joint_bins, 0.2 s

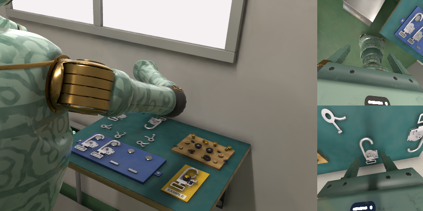R joints 71 31 -64 70 81 -97 -98, 640 -261 58, 27 -9 -96, 31 95 0, 62. L joints 128 29 -113 135 126 -79 121, 319 99 199, 0 0 -100, 1 -100 0, 110. Torso joints 305. Camera -477 -493 629, 89 16 -42, 21 -98 6

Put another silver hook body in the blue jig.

129 118 129 101 119 144 108 143 128 128 128 128 128 128 128 255 128
